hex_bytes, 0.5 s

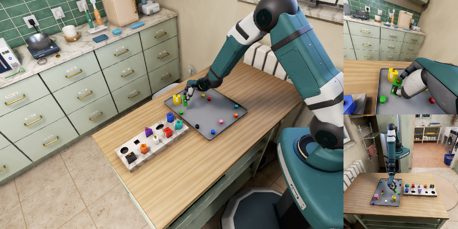R 9 695 792, -45 89 -5, -12 0 99, 9, tips 16 29 125, 15 61 125, 7 44 67. Base. Camera 1550, -6 72 70, 100 9 0

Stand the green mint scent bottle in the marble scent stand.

D85465867954802595FFF800800800800800800800800800800800800
